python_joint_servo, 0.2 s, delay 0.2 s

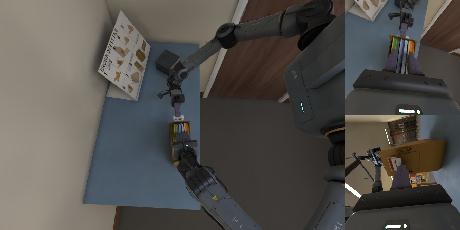R joints 48 26 -84 54 -20 70 -57, 499 -21 947, -13 99 8, -1 8 -100, 0. L joints 91 57 -113 109 -26 18 -117, 479 121 1051, 10 -74 -66, -99 -13 0, 30. Torso joints 519. Base. Camera 529 342 1828, 0 -38 -93, -100 -5 2
right.servo_j([0.838, 0.452, -1.468, 0.936, -0.341, 1.222, -0.989])
right.gripper.move(0.000)
left.servo_j([1.587, 0.991, -1.973, 1.909, -0.462, 0.311, -2.039])
left.gripper.move(0.030)
torso.move(0.519)
base.move(0.000, 0.000, 0.000)

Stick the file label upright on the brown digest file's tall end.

right.servo_j([0.861, 0.442, -1.505, 0.974, -0.354, 1.105, -0.992])
left.servo_j([1.583, 0.989, -1.977, 1.909, -0.464, 0.305, -2.040])
